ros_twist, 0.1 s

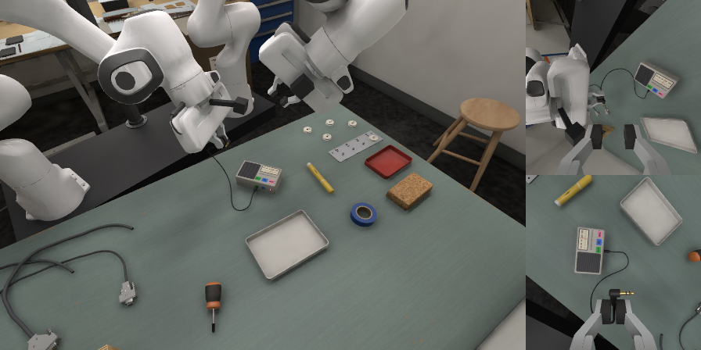R 448 46 989, 38 14 -91, 55 -83 10, 5. L 506 185 1070, -49 -51 -70, 50 50 -71, 24. Camera 887 -185 1399, -52 42 -75, 67 74 -5

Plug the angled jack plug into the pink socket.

right_twist: {linear: {x: 0.046, y: 0.120, z: 0.106}, angular: {x: -0.03, y: -0.49, z: 0.28}}
right_gripper: {position: 0.000}
left_twist: {linear: {x: -0.013, y: -0.132, z: -0.051}, angular: {x: -0.72, y: 0.09, z: -0.37}}
left_gripper: {position: 0.024}
